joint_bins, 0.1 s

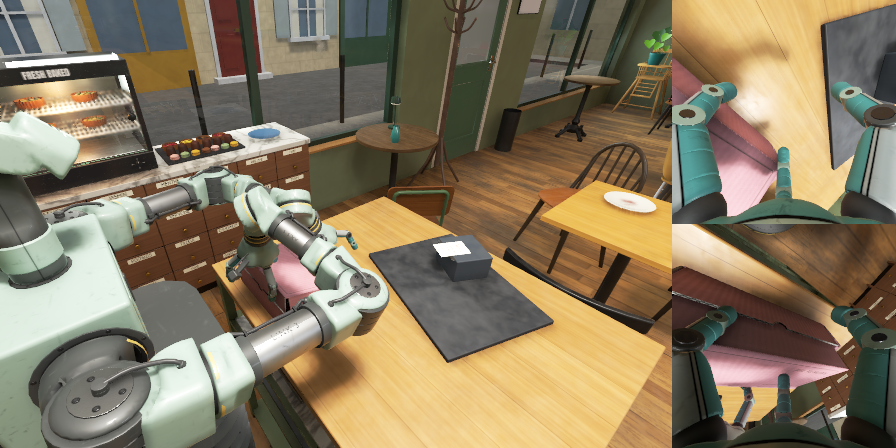R joints 81 4 -75 111 -137 114 159, 370 114 107, 2 25 -97, 3 97 25, 117, tips 0 -66 147, 57 33 147, -60 34 146. L joints 83 26 -83 104 -152 99 45, 583 63 79, 46 -11 -88, 88 -1 47, 114, tips 0 65 147, 56 -33 146, -56 -33 147. Torso joints 344. Base. Camera 116 -521 687, 52 66 -54, 78 -62 0

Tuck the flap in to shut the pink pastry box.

128 127 128 129 127 130 134 202 128 128 128 128 128 128 130 127 128 128 128 128 128 128 128 128 215 128 128 128 129 128 129 128 128 128 128 128 128 128
